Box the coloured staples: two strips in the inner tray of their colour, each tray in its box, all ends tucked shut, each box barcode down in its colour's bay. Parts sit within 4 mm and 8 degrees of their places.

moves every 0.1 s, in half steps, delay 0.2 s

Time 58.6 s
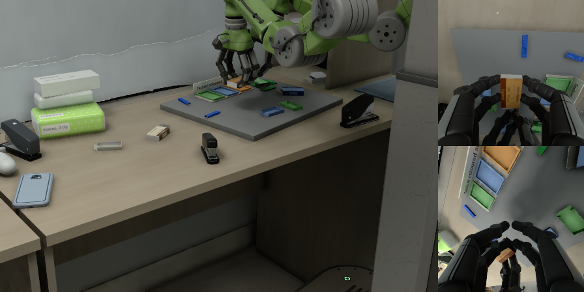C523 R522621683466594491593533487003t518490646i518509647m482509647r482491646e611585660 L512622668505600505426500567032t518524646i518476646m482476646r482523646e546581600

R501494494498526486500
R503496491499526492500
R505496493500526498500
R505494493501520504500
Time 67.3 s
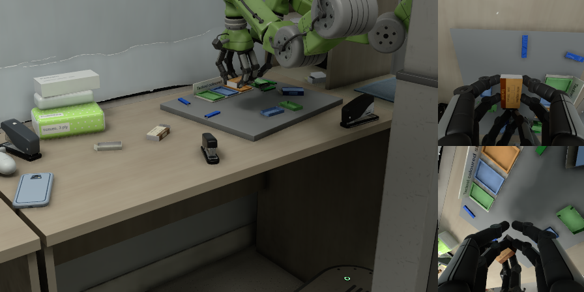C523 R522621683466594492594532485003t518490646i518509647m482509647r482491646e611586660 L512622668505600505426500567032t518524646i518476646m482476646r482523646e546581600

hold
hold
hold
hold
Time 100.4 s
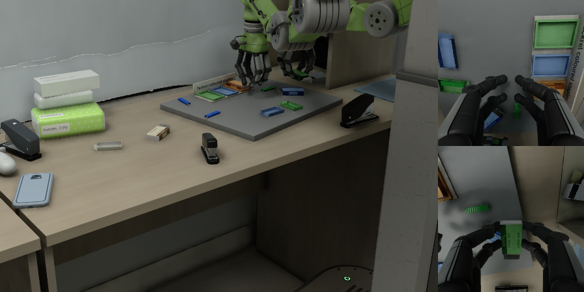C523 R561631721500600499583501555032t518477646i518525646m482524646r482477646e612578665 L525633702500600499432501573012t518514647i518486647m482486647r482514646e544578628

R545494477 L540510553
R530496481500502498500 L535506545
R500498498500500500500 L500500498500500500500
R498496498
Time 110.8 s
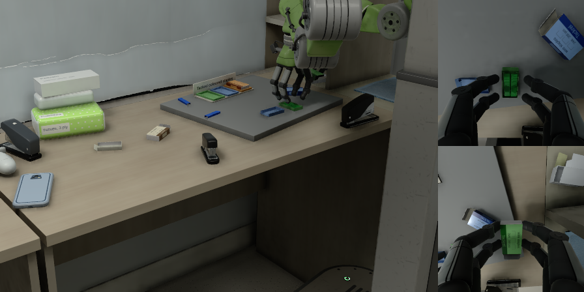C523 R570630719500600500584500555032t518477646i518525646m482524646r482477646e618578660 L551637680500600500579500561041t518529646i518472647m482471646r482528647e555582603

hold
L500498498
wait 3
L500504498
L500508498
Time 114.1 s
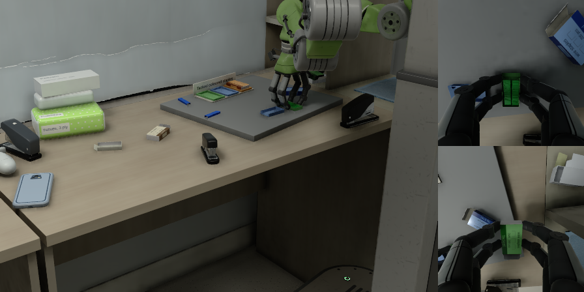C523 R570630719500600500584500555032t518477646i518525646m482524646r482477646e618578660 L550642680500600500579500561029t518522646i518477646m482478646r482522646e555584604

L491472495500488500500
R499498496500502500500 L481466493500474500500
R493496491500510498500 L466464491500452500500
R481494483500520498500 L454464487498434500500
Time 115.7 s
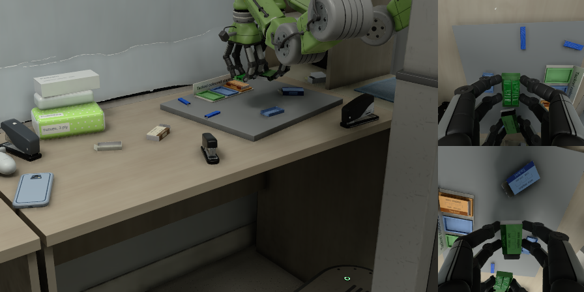C523 R536623693497600495583499444032t518477646i518525646m482524646r482477646e605582664 L516619671502600502428500570028t518522646i518477646m482478646r482522646e546580604

R493496491498510502500
R497498496
hold
hold
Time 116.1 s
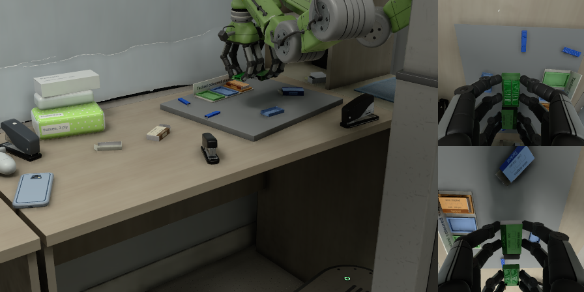C523 R532622690496600494574499433032t518477646i518525646m482524646r482477646e602583664 L515618671502600502426500567028t518522646i518477646m482478646r482522646e546578603

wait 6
R502500500 L502498500500498500500
hold
hold
hold
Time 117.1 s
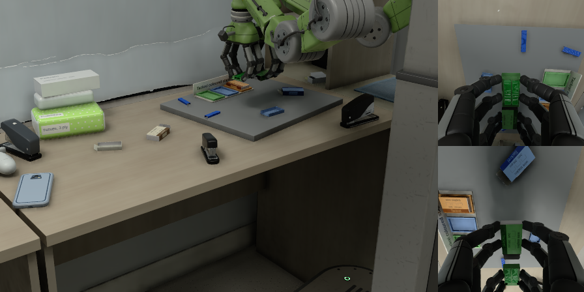C523 R532622690495600494575500433032t518477646i518525646m482524646r482477646e602583664 L515618671502600502426500567028t518522646i518477646m482478646r482522646e546578603

L502498500498504502500
Rt500507498m500486496r500512496 L507496503
L511498508
L514500512
L512502512500502500500
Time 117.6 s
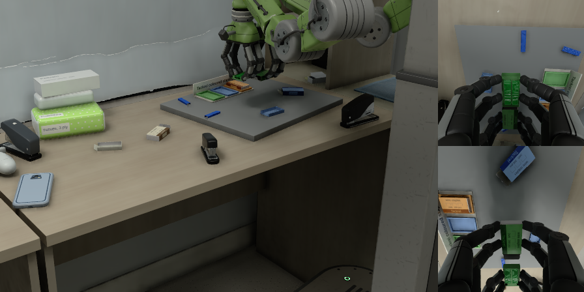C523 R532622690495600494574500433032t518477646i518525646m482524646r482477646e602583664 L515618671501600501427500568028t518522646i518477646m482478646r482522646e546578604

L509502509
L507504503
L502508498
L499508496
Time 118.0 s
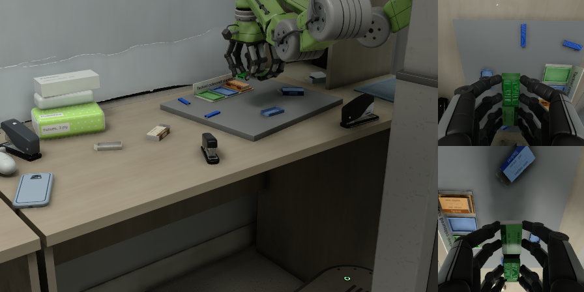C523 R532622690495600494574500433032t518477646i518525646m482524646r482477646e602583664 L517618674501600501427500569028t518522646i518477646m482478646r482522646e546578606

L497506496
L497506496
L499506496
L501504496
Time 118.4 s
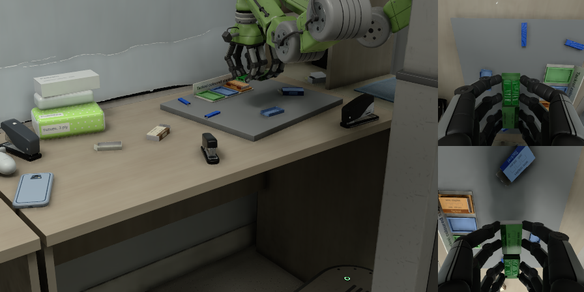C523 R532622690495600494574500433032t518477646i518525646m482524646r482477646e602583664 L517620674501600501427500569028t518522646i518477646m482478646r482522646e546579605

L502504498
L504504501
L507502507
L509502509502500498500
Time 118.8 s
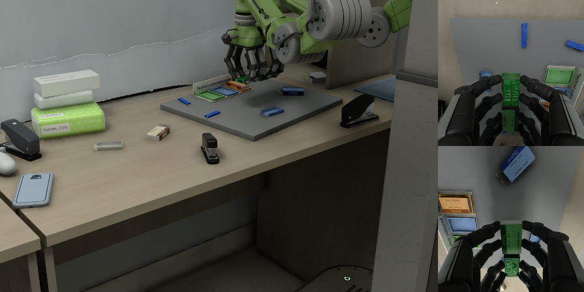C523 R532622690495600494574500433032t518477646i518525646m482524646r482477646e602583664 L517621673501600501427500569028t518522646i518477646m482478646r482522646e546580605

L512502510506500497500
L512500510506500497500
L511500508506500497500
L511500508503500495500
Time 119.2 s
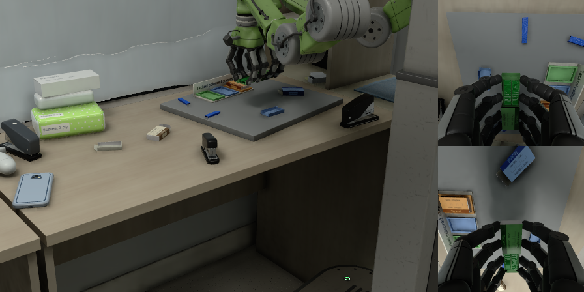C523 R532622690495600494574500433032t518477646i518525646m482524646r482477646e602583664 L519622675502600502427500569028t518522646i518477646m482478646r482522646e546581605

L511500508503500495500
hold
L502498502
hold
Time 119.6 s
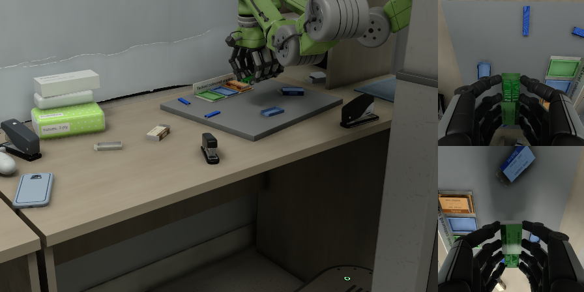C523 R532622690495600494574500433032t518477646i518525646m482524646r482477646e602583664 L521623678505600505427500569028t518522646i518477646m482478646r482522646e546582606

hold
Lt500495498i500508498m500508498r500491497
Lt500498499i500503499m500503499r500497499
Lt500501500i500499500m500499500r500501500
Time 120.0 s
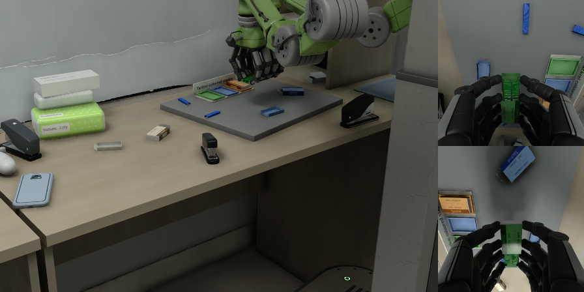C523 R532622690495600494574500433032t518477646i518525646m482524646r482477646e602583664 L521623678505600505427500569028t518522646i518477646m482478646r482522646e546582606

Lt500501500i500499500m500499500r500501500
Lt500502500i500498500m500498500r500502500
Lt500502500i500498500m500498500r500502500
hold
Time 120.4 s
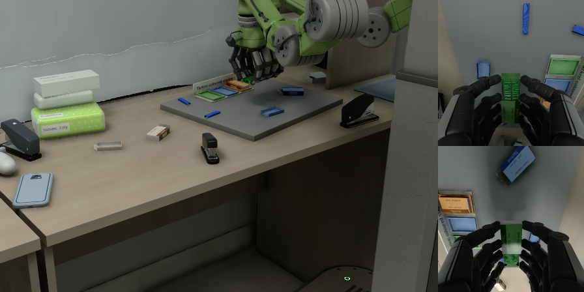C523 R532622690495600494574500433032t518477646i518525646m482524646r482477646e602583664 L521623678505600506427500569032t518523646i518475646m482476646r482524646e546582606

Lt500502500
Lm500499500r500501500
L499494496i500499500r500501500
L495490493504498497500t500501501m500499501
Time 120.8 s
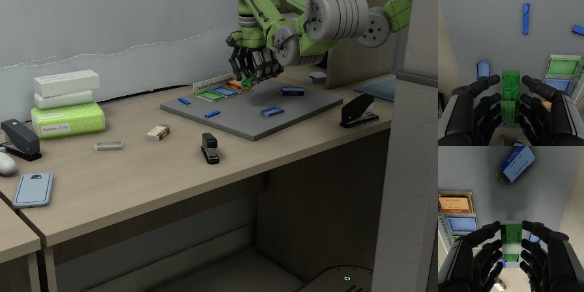C523 R532622690495600494574500433032t518477646i518525646m482524646r482477646e602583664 L521622678505600506427500569036t518526646i518474646m482474646r482526646e546582606

L487490484507498493500m500499501
L480494473510498488500r500501500
L472500464514498486500
L470504462516498485500
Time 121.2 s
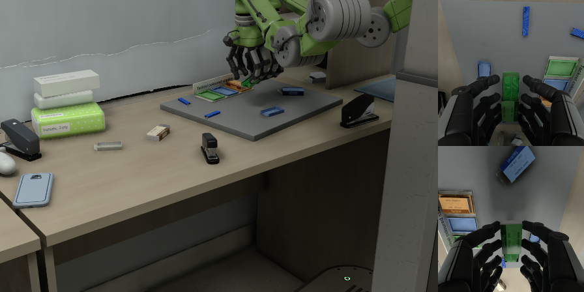C523 R532622690495600494574500433032t518477646i518525646m482524646r482477646e602583664 L519621676508599509427500568038t518527647i518473646m482473647r482527646e546582604

L475504471512500488500
L485502480509500493500
L495500491
R502498500 L499500496
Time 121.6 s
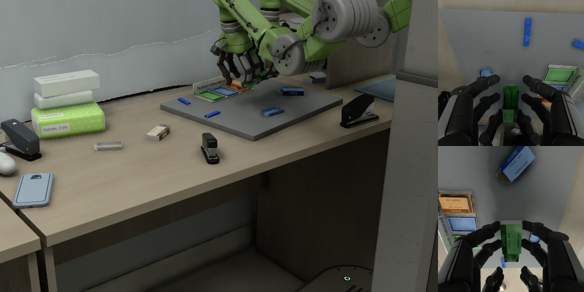C523 R532622690495600494574500433032t518477646i518525646m482524646r482477646e602583664 L514621670518597519426500567038t518527647i518473646m482473647r482527646e545584598

hold
hold
L495504493503498495500t500497500i500502501m500503500r500498501
L490508485507498491500t500495500i500504501m500505500r500496501
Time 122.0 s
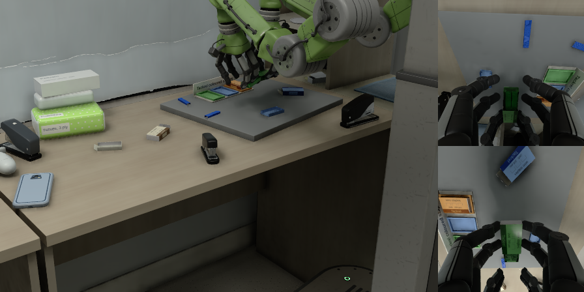C523 R532622690495600494574500433032t518477646i518525646m482524646r482477646e602583664 L513622669518596520426500567038t518527647i518473646m482473647r482527646e545585597

L489510483t500494500i500504500m500505500r500495500e500498488
L492512487504500497500t500495500i500506500m500505500r500494500
L497514494t500495500i500506500m500506500r500494500
L499514496t500495500i500505500m500506500r500494500
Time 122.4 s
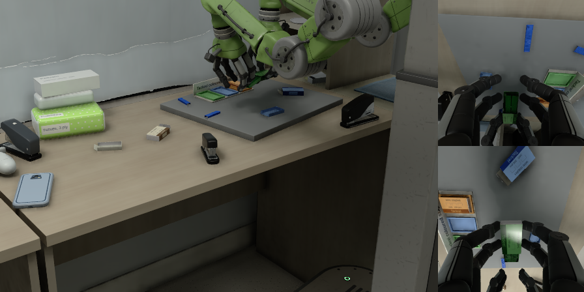C523 R532622690495600494575500433032t518477646i518525646m482524646r482477646e602583664 L511623667522595523425501567029t518521647i518476647m482477647r482523647e545585595

L500512498t500495500i500506500m500506500r500494500
L502514498t500495500i500506500m500506500r500494500
L502510500t500495500i500506500m500506500r500494500
L502506502t500495500i500506500m500505500r500494500
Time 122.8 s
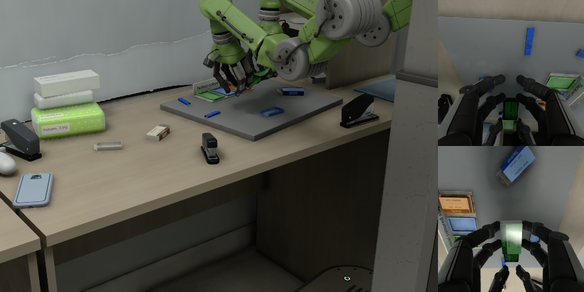C523 R532622690495600494574500433032t518477646i518525646m482524646r482477646e602583664 L511627666522594524425501567016t518515647i518483647m482484647r482516647e545586594

Lt500497499i500504498m500504498r500495498
L504500501t500494497i500509496m500509496r500490496
L509500507t500499500i500501500m500501500r500499500
L512500510t500501501
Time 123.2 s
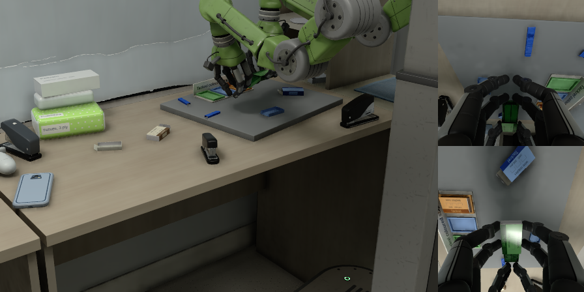C523 R532622690495600494574500433032t518477646i518525646m482524646r482477646e602583664 L511628667522594524425501567003t518509646i518490646m482491646r482509646e545587594

L512498510
L509496509r500502501
L509494507
L509492507
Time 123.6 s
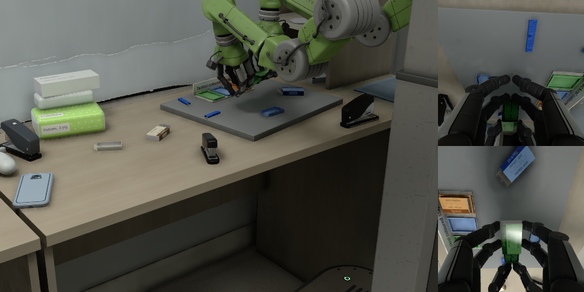C523 R532622690495600494574500433032t518477646i518525646m482524646r482477646e602583664 L513628669522594524425501567002t518509646i518491646m482491646r482509646e546587595

L509490509
L512490510m500499500
L514488512
L517488516
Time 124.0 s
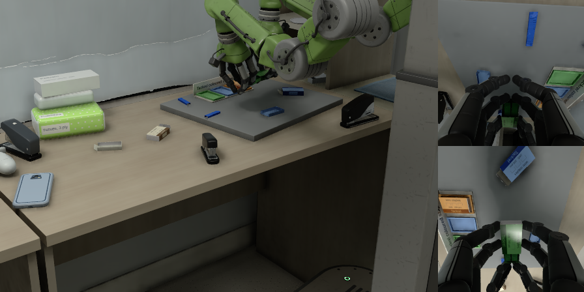C523 R532622690495600494574500433032t518477647i518525646m482524646r482477646e602583664 L515627671522594524425501567003t518509646i518491646m482491646r482509647e546587595

L517486518
L518488515
L517492516500500500500
L516496514
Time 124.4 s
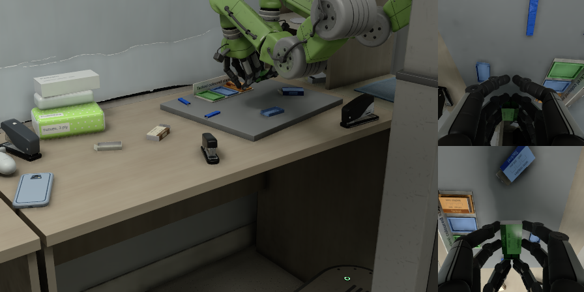C523 R532622690495600494574500433032t518477647i518525646m482524646r482477646e602583664 L518624674522595524425501567003t518509646i518491646m482490646r482510647e545586597

L512498510
L509500509
L509500507
L507500505
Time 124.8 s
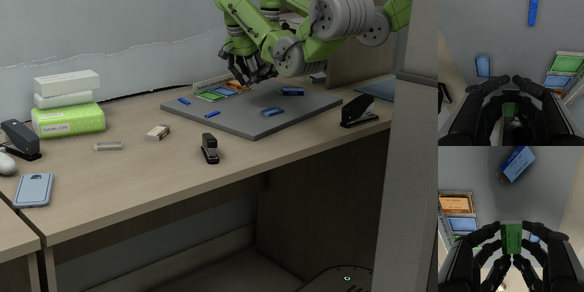C523 R532622690495600494574500433032t518477647i518525646m482524646r482477646e602583664 L520624677522595524425501567003t518509646i518491646m482490646r482510647e545586599

hold
L502498500
L499494496497500505500
L497492494493500507500
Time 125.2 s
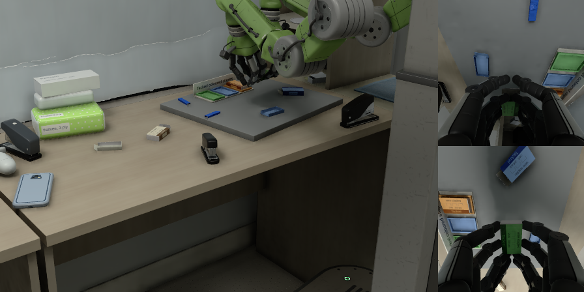C523 R532622690495600494574500433032t518477647i518525646m482524646r482477646e602583664 L521624678522595524425501567003t518509646i518491646m482490646r482510647e545586599

L497496492493500505500
L495504491496500503500
L493506491500500500500
L492504489504500497500
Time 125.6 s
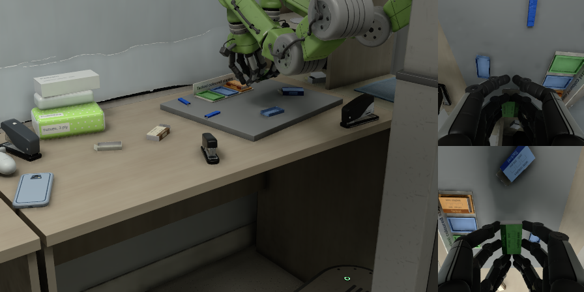C523 R532622690495600494574500433032t518477647i518525646m482524646r482477646e602583664 L521623677519596520425501567003t518509646i518491646m482490646r482510647e545585600

L492500487504500497500
L490498485504500497500
L490498487504500497500
L493500491504500497500
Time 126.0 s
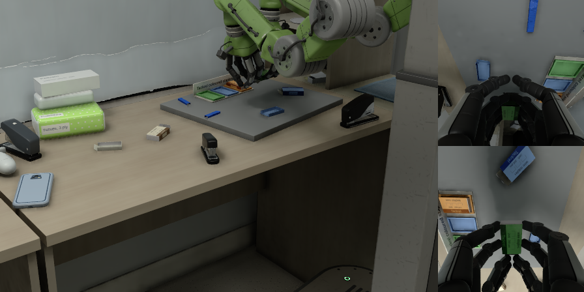C523 R532622690495600494574500433032t518477647i518525646m482524646r482477646e602583664 L519624675520595522425501567003t518509646i518491646m482490646r482510647e545586598

L497502494
L499504496
L502504498
hold
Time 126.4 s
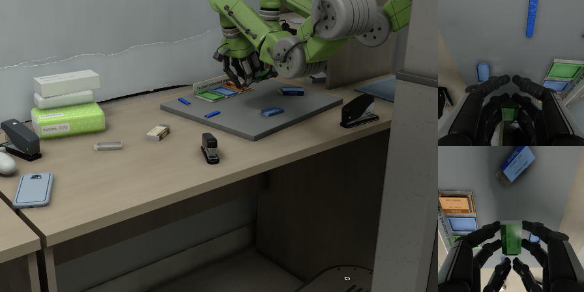C523 R532622690495600494574500433032t518477647i518525646m482524646r482477646e602583664 L517624673522595524425500567003t518509646i518491646m482490646r482510647e545586597

hold
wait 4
L502502500503506510500
L502506500507512517500
L504504501509516521500
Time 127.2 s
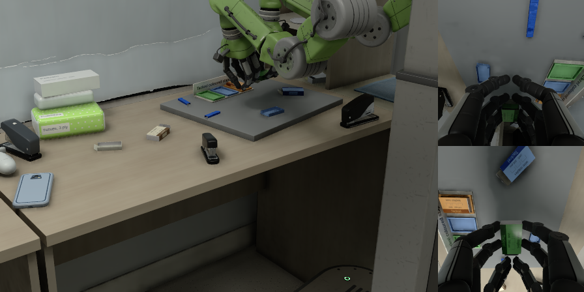C523 R532622690495600494574500433032t518477647i518525646m482524646r482477646e602583664 L517625673522595524425500567003t518509646i518491646m482490646r482510647e546586597

L505500505513516520500
L505498503518514515500
L504498501522510509500
L506496499525502506500
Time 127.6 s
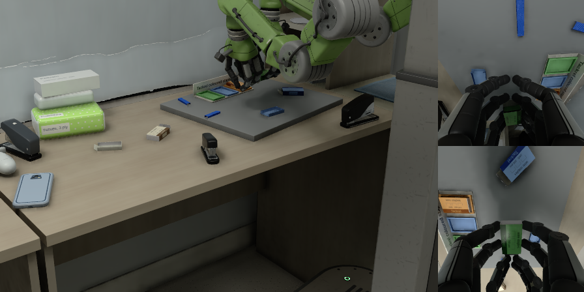C523 R532622690495600494574500433032t518477647i518525646m482524646r482477646e602583664 L517626674512595528433486573003t518509646i518491646m482490646r482510647e549588593

L508496499526496508500
L508494501518494509500
L507492503509498509500
L505490503501506508500
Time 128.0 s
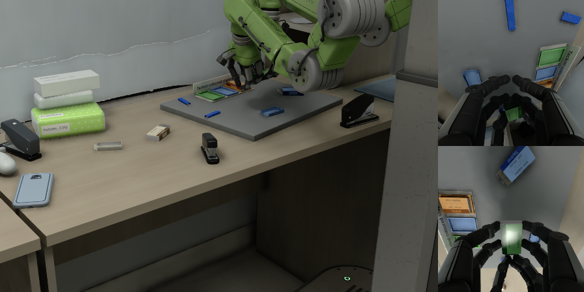C523 R532622690495600494574500433032t518477647i518525646m482524646r482477646e602583664 L518625675506590543437470572003t518509646i518490646m482490646r482510647e554591585

L503488506493514507500
L500488510485522506500
L500488514479528507500
L502486514475530508500
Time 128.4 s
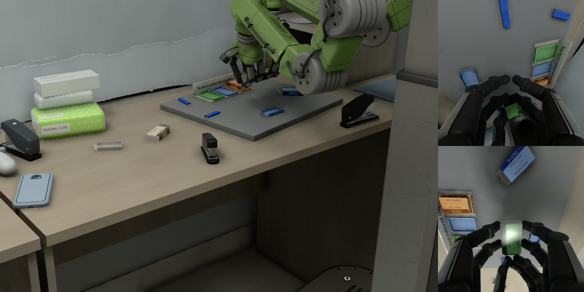C523 R532622690495600494574500433032t518477647i518525646m482524646r482477646e602583664 L519623676503589545442465573003t518509646i518490646m482490646r482510647e554591584

L504488514475526508500
L506490511481518509500
L507492507487506510500
L508492501497492507500
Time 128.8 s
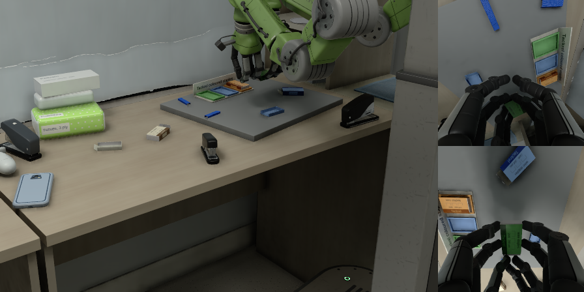C523 R532622690495600494574500433032t518477647i518525646m482524646r482477646e602583664 L519621678505596529460476588003t518509646i518490646m482490646r482510647e549586596

L510494497507480503500
L509498493512474502500r500501500
L507500491516470502500
L507502491518466497500
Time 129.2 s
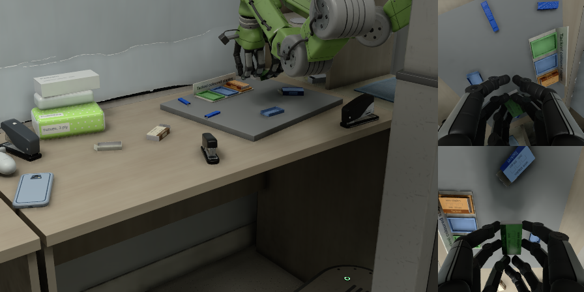C523 R532622690495600494574500433032t518477647i518525646m482524646r482477646e602583664 L520620679500597525457477588003t518509646i518490646m482490646r482509647e549586597

L507504491513466494500
L503506491500472490500
L499506494488480486500
L496508499477488483500
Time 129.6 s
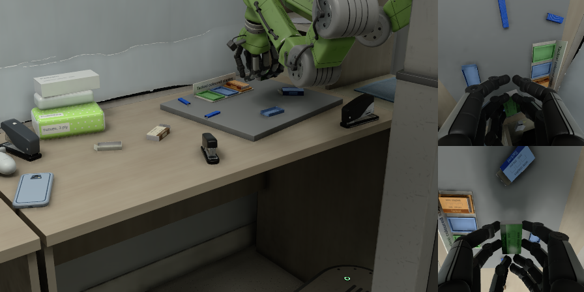C523 R532622690495600494574500433032t518477647i518525646m482524646r482477646e602583664 L521620678494593535438469572003t518509646i518490646m482490646r482510647e553589589

L496508501473494482500
L496504503473496482500
L498502502475494483500
L505500503484496490500
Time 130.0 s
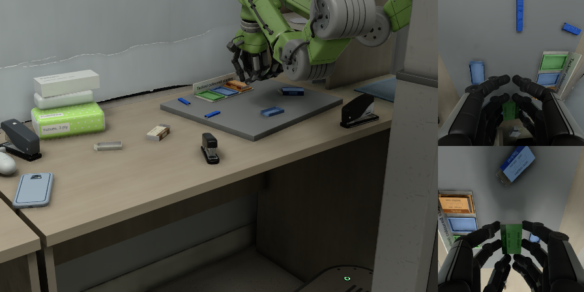C523 R532622690495600494574500433032t518477647i518525646m482524646r482477646e602583664 L521622677502598522428486568003t518509646i518490646m482490646r482510647e549587597

L507500505
L507500503
L502500500500500500500
L497496494
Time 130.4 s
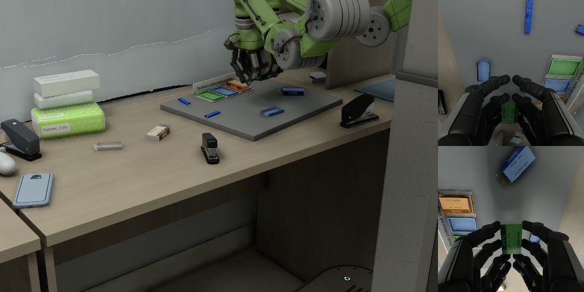C523 R532622690495600494574500433032t518477647i518525646m482524646r482477646e602583664 L521623678509599510426500567003t518509646i518490646m482490646r482510647e546583604

L490494487
L483488480498500500500
L482484476496500503500
L487486484
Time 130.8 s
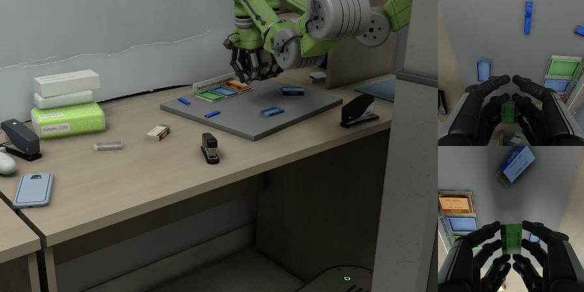C523 R532622690495600494574500433032t518477647i518525646m482524646r482477646e602583664 L520622677509599510426500567003t518509646i518490646m482490646r482510646e546583604

hold
hold
hold
hold
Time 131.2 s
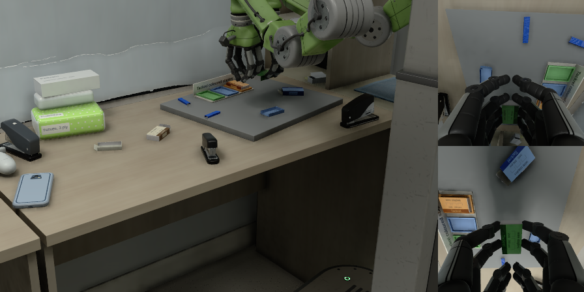C523 R532622690495600494574500433032t518477647i518525646m482524646r482477646e602583664 L517620673508599508426500567003t518509646i518490646m482490646r482510646e545581603

R503500504502492500500 L490502501500492500500t500503500i500497500m500497500r500503500
R503500510502480500500 L477508506500480502500t500508500i500493500m500493500r500507500
R507504517502462498500 L457516512498462502500i500493500r500507500
R508506527502446498500 L440522519496446503500
R511506535504432499500 L423528526494434503500
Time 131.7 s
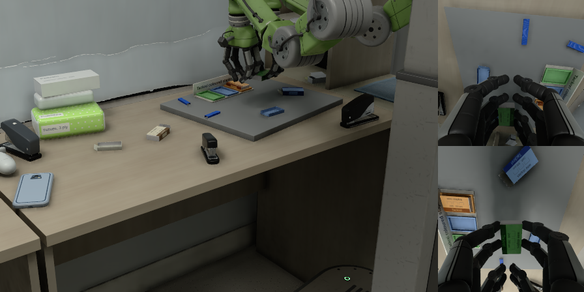C523 R532622691496600495579500438032t518477647i518525646m482524646r482477646e602583664 L515621674507599509421500562009t518513646i518488646m482488646r482512646e545582603

R512506539504424501500 L413530527494426503500
R514508538504420499500 L415530527494426503500
R516508540504418499500 L419528524494430503500
R514508538504416501500 L425526523494434503500
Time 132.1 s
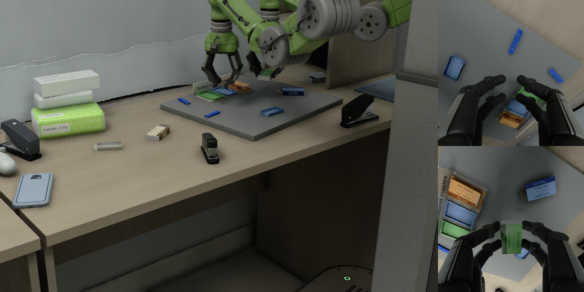C523 R534624698499600495598500481032t518477647i518525646m482524646r482477646e601580666 L499627679503600507402501521018t518517646i518483646m482484646r482517647e537583611

R514508538505418503500i501487496m501486495r501512496 L429524523496436503500
R513508534505426503500 L436522520496444501500
R512506528504438501500 L446518516498452500500
R509504521502456502500 L461510512498466502500
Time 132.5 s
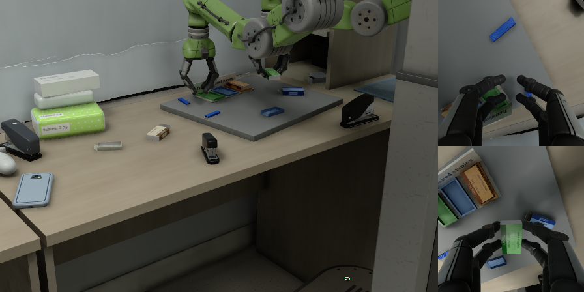C523 R537626707501600498592500540032t518477647i518524646m482524646r482477646e601577668 L483633685500600502404501472018t518517646i518483646m482483646r482517647e528580621

R506500511502472502500 L479506505500480502500
R503498506502486500500 L490502501500490500500
hold
hold
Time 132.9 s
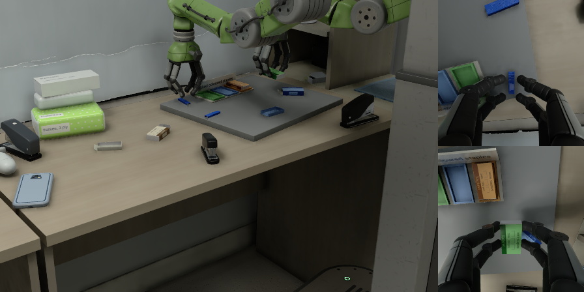C523 R539627712500600500572500569032t518477647i518524646m482523646r482476646e602576669 L474636687500600500414500448018t518517646i518483646m482483646r482517647e521576626

hold
Ri501488496m501487496r501513496
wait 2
L502502500
L502506500502500502500
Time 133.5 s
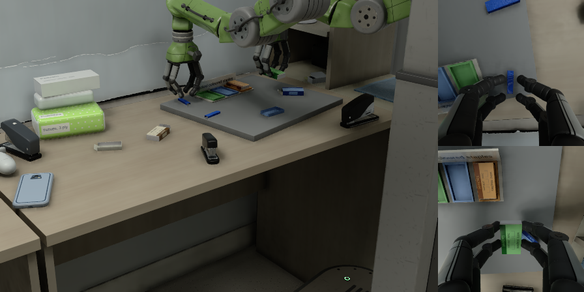C523 R539627713500600500571500571032t518477647i518524646m482523646r482476646e602576669 L473637687500600500415500447018t518517646i518483646m482483646r482517647e521575627

L502512500
L504516499
R502498500500498500500 L502516500500498500500
L502516498
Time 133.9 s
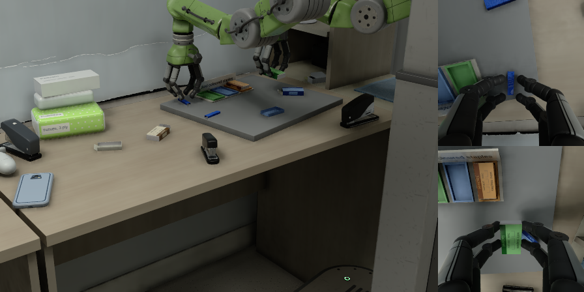C523 R539627713500600500571500571032t518477647i518524646m482523646r482476646e602576669 L473639688500600501415500447018t518517646i518483646m482483646r482517647e521576626

L502512498
R502500498i501488497m501487496r501513496
L502502498
hold
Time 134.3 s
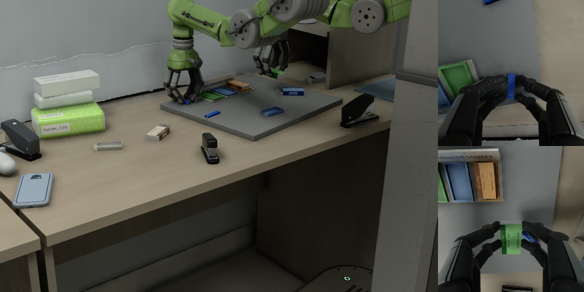C523 R539627713500600500570500571032t518477647i518524646m482523646r482476646e602576669 L473642688500600500416500446018t518517646i518483646m482483646r482517647e521576626

hold
Lt500498500i500502500m500502500r500498500
Lt500495500i500504500m500504500r500495500
Lm500504500
Lt500495500i500505500m500504500r500495500
